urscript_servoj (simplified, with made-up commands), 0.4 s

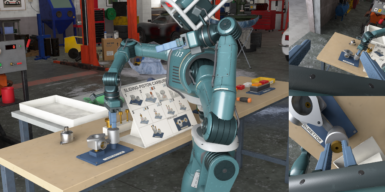R joints 96 35 -113 112 -92 71 58, 400 -122 122, 0 -1 -100, 32 -95 1, 23. L joints 10 67 92 143 -50 99 28, 188 294 512, 84 -46 -29, -49 -87 -6, 110. Torso joints 485. Base. Camera 308 1535 659, -3 -97 -24, -100 4 -2
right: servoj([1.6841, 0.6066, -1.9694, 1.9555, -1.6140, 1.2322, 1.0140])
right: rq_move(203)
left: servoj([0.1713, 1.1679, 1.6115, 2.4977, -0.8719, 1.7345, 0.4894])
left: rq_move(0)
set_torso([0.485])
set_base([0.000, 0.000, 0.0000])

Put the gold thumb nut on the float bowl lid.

right: servoj([1.6554, 0.6107, -1.9451, 1.9526, -1.6289, 1.2475, 1.8422])
right: rq_move(216)
left: servoj([0.1733, 1.1531, 1.6149, 2.5047, -0.8687, 1.7416, 0.4857])
set_torso([0.488])
